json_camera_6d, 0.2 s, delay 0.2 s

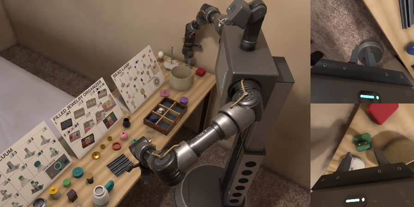R 246 -325 2189, -1 71 71, 26 68 -68, 65. L -44 380 1422, -1 70 71, -1 -71 70, 20. Base. Camera 1410, 1 -70 -71
{"right": {"position": [0.246, -0.325, 2.189], "rotation": [0.964, -0.180, 0.194, 0.265, 0.682, -0.682], "gripper": 0.065}, "left": {"position": [-0.044, 0.380, 1.422], "rotation": [-1.000, 0.003, -0.015, -0.012, -0.711, 0.703], "gripper": 0.020}, "base": [0.000, 0.000, 0.000]}

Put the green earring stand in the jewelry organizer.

{"right": {"position": [0.246, -0.314, 2.198], "rotation": [0.964, -0.180, 0.194, 0.264, 0.686, -0.678], "gripper": 0.065}, "left": {"position": [-0.044, 0.381, 1.422], "rotation": [-1.000, 0.002, -0.015, -0.012, -0.711, 0.703], "gripper": 0.020}, "base": [0.000, 0.000, 0.000]}
